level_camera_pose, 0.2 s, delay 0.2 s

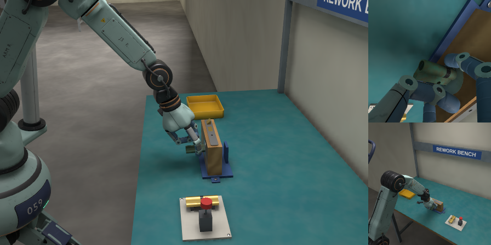R 6 523 911, 35 94 2, 94 -35 6, 45, tips 0 29 102, 28 16 147, -28 15 147. Base. Camera 577, -1 43 90, 100 3 0
R501631478535594502594465506045t500500500i500500500m500500500 B500500500

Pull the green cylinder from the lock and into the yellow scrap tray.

R503631478535594502594465506046
